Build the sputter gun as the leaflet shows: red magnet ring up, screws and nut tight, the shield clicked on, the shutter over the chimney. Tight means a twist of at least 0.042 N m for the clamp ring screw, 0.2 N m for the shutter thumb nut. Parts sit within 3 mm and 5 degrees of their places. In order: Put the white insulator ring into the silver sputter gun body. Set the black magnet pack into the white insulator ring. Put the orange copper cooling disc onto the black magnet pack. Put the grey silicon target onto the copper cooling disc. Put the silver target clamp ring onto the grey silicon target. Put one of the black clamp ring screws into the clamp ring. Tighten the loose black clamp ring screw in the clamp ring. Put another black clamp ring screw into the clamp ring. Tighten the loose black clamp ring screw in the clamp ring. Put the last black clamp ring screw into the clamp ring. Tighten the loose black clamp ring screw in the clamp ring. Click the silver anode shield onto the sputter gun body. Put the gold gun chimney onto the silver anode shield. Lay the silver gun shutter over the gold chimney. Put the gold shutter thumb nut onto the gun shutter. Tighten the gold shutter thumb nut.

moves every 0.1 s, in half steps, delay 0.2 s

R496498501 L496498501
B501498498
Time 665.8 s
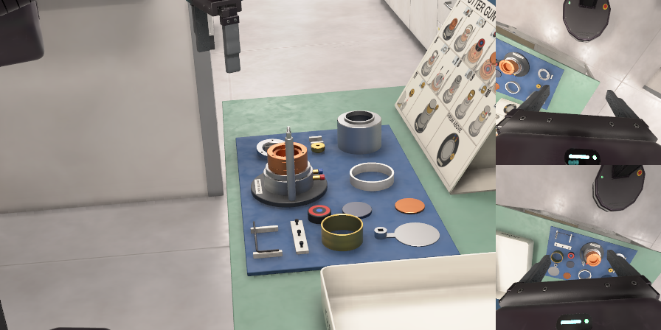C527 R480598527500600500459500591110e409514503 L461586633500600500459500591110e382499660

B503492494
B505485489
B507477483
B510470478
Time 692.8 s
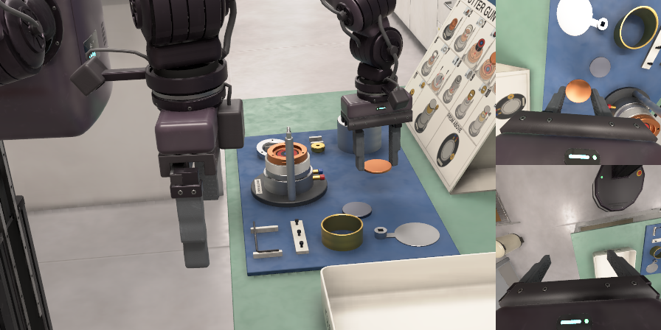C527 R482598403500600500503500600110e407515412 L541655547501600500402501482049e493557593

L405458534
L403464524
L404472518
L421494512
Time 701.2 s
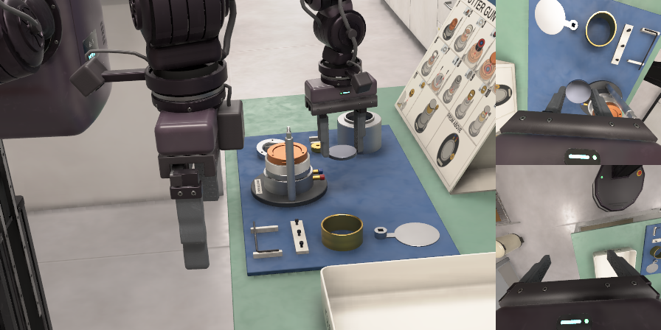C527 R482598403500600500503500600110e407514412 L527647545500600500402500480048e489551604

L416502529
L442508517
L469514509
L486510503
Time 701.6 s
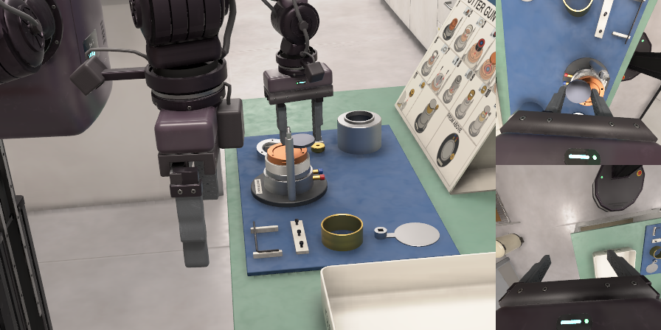C527 R482598403500600500503500600110e407514412 L509647556501600500402500480048e481550619

hold
L498500502
hold
hold
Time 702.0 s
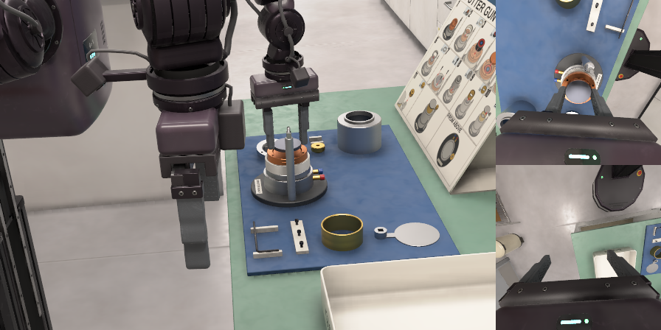C527 R482598403500600500503500600110e407514412 L505649556500600500402500480048e481551620

L497502503
L498504502
L498506502
L497506503
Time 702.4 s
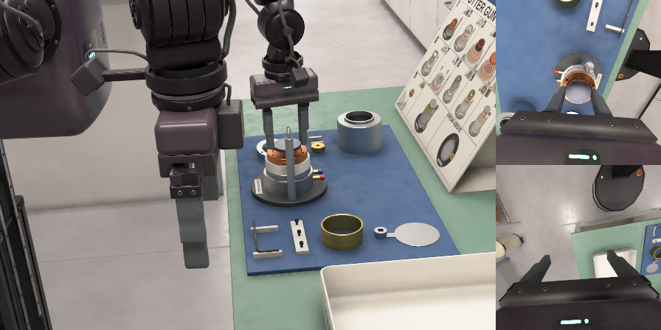C527 R482598403500600500503500600110e407514412 L505649557500600500402500480048e481551620

L496504501
L498502500
L498502502
hold
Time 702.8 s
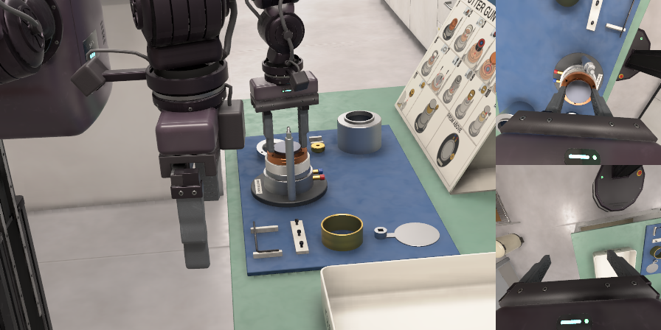C527 R482598403500600500503500600110e407514412 L505650557500600500402500480048e481552620

L498502502
L498502502
hold
hold
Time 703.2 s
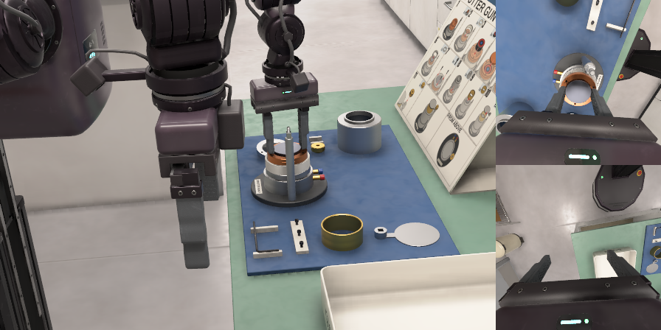C527 R482598403500600500503500600110e407514412 L505651557500600500402500480048e481552620

L498500502500500498534
hold
hold
hold
hold
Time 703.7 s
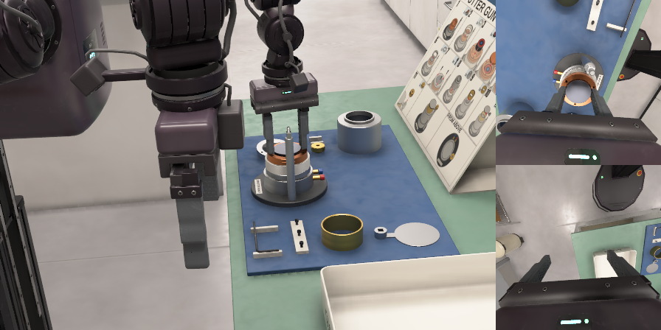C527 R482598403500600500503500600110e407514412 L505651557501600500402500480055e481552620

hold
hold
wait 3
L498494502
L497486503
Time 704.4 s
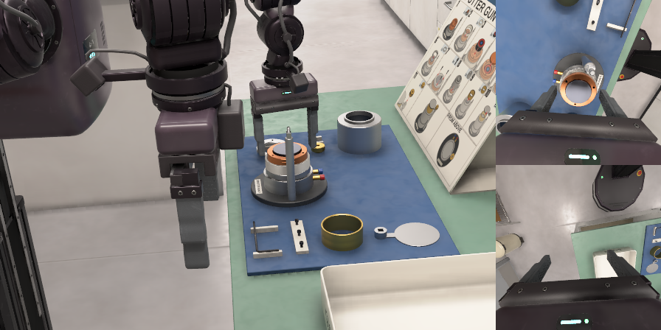C527 R482598403500600500503500600110e407514412 L505651557501600500402501480082e481552620

L496482509500500502500
L495482524
L494490544503498503500
L489502570505496505500
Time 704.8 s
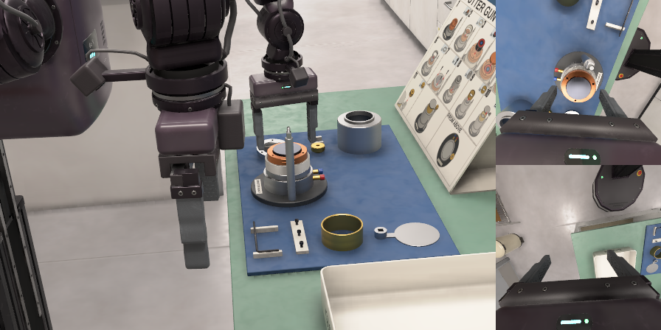C527 R482598402500600500503500600110e407514412 L505648558500600500402500480082e480551621

L489510587506496507500
L489514595508498508500
L487520595508498508500e467508534
L487524587508496506500e468504530
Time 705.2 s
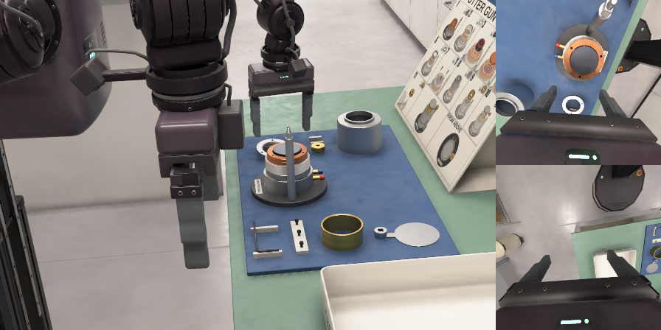C527 R482598403500600500503500600110e407514412 L503649574495600504403496478082e473552629

L490530574507496505500
L492538557505498503500
L494538536505500503500
L498530519
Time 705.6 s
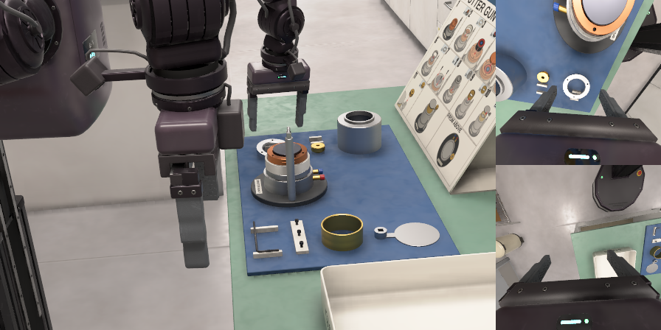C527 R482598403500600500503500600110e407515412 L501656592490599509403493475082e466554636

L499520504
L498508500
hold
hold
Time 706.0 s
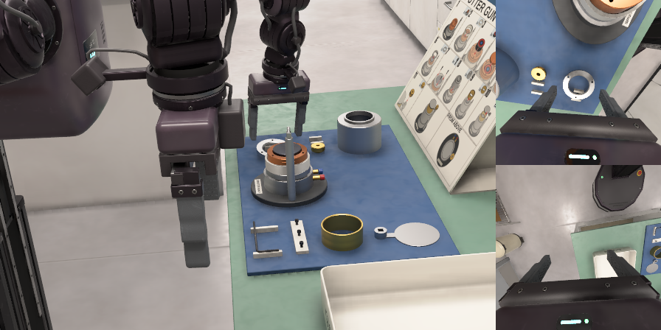C527 R482598403500600500503500600110e407515412 L500662595489599510403492475082e466557637

hold
hold
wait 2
L498508500
L496516501498498500500
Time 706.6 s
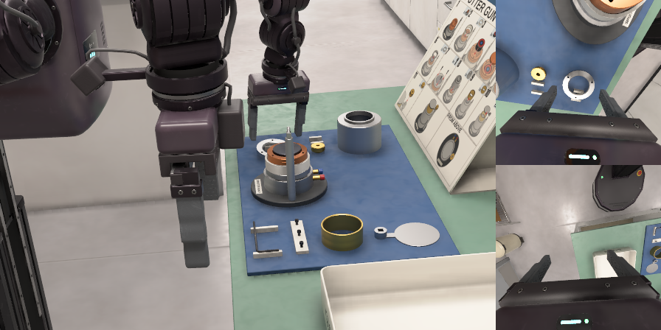C527 R482598403500600500503500600110e407515412 L500662595489599510403492475082e466557637

L494524501
L495528503
L495524503
L497516503
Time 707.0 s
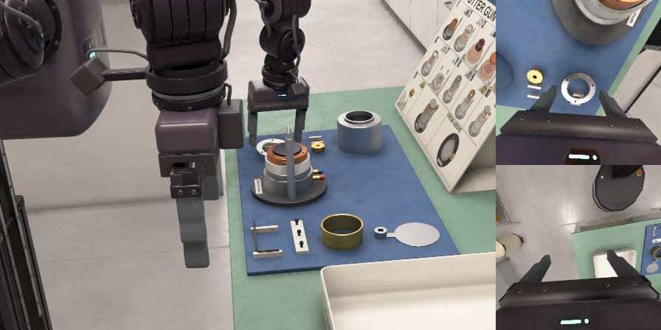C527 R482598403500600500503500600110e407515412 L500666595489599509404492475082e466559637

L497508503
hold
hold
L498498500500500500460
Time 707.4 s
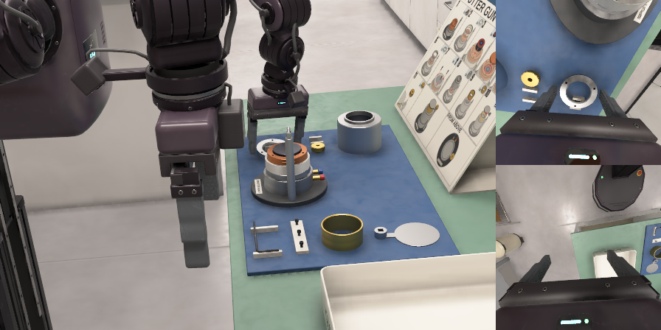C527 R482598403500600500503500600110e407515412 L499669596489599509404492475082e467560636

L498498500500500500460
L498498500500500500460
L498500500
hold
L498500500500500498460
L498500500500500498490
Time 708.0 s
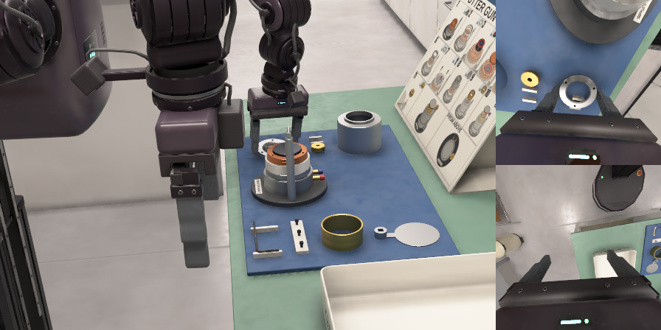C527 R482598403500600500503500600110e407515412 L499669596489599510404491475071e467560636

L498500500500500500490
L498498500500500500490
L500490500
L500476500
L498456500
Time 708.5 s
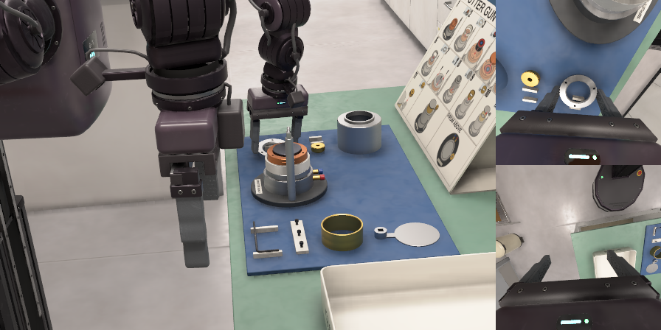C527 R482598403500600500503500600110e407515412 L499669596489599510404492475070e467560636

L498438498
L500422484
L503418467498502498500
L507436439495502495500e518468480
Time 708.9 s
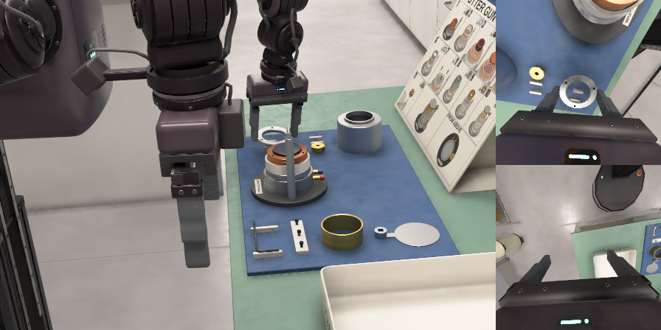C527 R482598403500600500503500600110e407515412 L500660595490599509404492475070e464557638

L509458414494502493500e538462461
L512478399492504494500e550474450
L513490396492504494500e550488450
L511498403492504492500e547494446
